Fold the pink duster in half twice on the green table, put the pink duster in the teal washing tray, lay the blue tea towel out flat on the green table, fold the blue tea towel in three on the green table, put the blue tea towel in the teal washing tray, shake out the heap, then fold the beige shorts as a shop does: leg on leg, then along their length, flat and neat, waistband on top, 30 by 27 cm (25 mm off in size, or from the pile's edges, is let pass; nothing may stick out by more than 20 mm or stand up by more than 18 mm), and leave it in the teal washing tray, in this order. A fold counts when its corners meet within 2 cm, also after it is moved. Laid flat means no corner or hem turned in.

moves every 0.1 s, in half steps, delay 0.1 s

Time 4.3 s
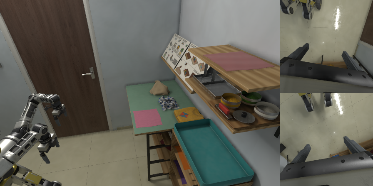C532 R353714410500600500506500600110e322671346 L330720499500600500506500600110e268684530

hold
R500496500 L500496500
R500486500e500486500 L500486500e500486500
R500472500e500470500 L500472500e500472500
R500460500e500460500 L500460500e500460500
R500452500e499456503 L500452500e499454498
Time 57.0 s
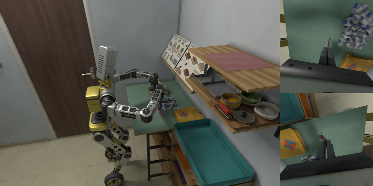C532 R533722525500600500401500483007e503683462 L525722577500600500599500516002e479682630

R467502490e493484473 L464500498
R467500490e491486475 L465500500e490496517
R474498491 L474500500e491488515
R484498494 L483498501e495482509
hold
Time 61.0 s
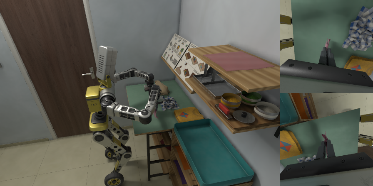C532 R524722522500600500401500483008e501681456 L516722577500600500599500516002e476680635

hold
hold
hold
hold
hold
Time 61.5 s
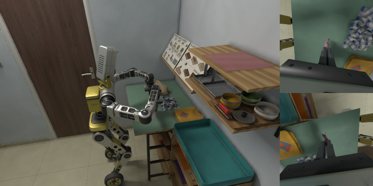C532 R524722522500600500401500483008e501681456 L516722577500600500599500516002e476680635

hold
hold
hold
hold
hold
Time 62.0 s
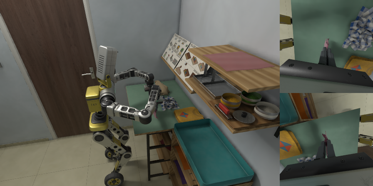C532 R524722522500600500401500483008e501681456 L516722577500600500599500516002e476680635

hold
hold
hold
hold
hold
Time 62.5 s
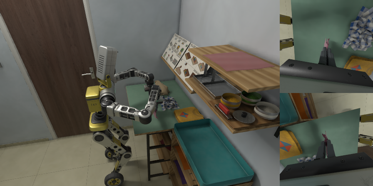C532 R524722522500600500401500483008e501681456 L516722577500600500599500516002e476680635

R509500500 L510500502
R520500502 L519500505
R530502504 L528502505
R535504506 L533504505
R538508507 L537508506
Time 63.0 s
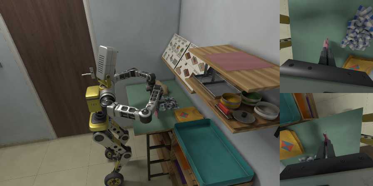C532 R529723523499600500401499483008e502681458 L521722578500600500599500516002e476680634

R540510507 L540512507
R540516507 L537516506
R535524506501500497500 L533522505
R521532504500500496500 L520532502500500496500
R507538501501500493500 L507538501500500491500
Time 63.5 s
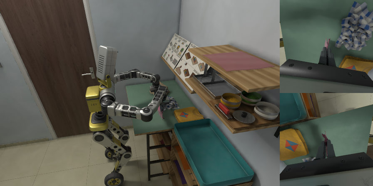C532 R539727525500600500401500483008e504682463 L531727579500600500599500516002e479681629

R493538499502500490500 L494540501502500490500
R485538496502500488500 L486538497502500488500
R479536496501500487500 L479536496502500488500
R477534497503502486500 L477532497503500488500
R472528497503500488500 L472530495503500486500e485506522
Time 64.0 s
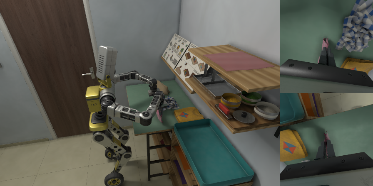C532 R536738525510599501402511484008e502688459 L528738578510599502598490516002e476687633

R469526494502500488500e488506472 L469526494503500486500e484506522
R466524493502500488500 L467524495502500488500
R467522495502500488500 L467524495502500488500
R467524495502500488500 L467524495502500488500
R467524495503500486500 L467524495503500488500
